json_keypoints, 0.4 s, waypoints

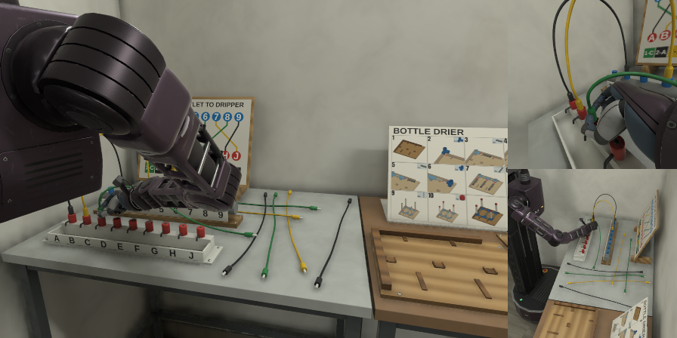R 349 307 72, -56 61 -57, 68 73 11, 2, tips 16 28 90, 15 49 91, 6 38 52, -8 36 47, -18 35 43. Base. Camera -160 -460 420, 84 47 -27, 49 -87 -1
{"arm": {"points": [415.9, 234.2, 140.2, 341.6, 299.0, 70.9, 356.5, 315.1, 73.5], "thumb": [16.5, 28.5, 89.7], "index": [15.3, 48.5, 91.3], "middle": [5.7, 37.8, 52.5], "ring": [-8.5, 36.1, 46.9], "little": [-18.2, 34.9, 42.7]}, "base": [0.0, 0.0, 0.000]}

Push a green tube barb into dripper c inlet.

{"arm": {"points": [414.8, 232.1, 132.2, 340.9, 297.3, 62.9, 354.4, 311.9, 65.1], "thumb": [17.5, 47.5, 78.7], "index": [20.3, 29.5, 77.3], "middle": [5.7, 37.9, 52.4], "ring": [-8.9, 35.6, 47.3], "little": [-17.8, 34.9, 42.8]}, "base": [0.0, 0.1, 0.000]}
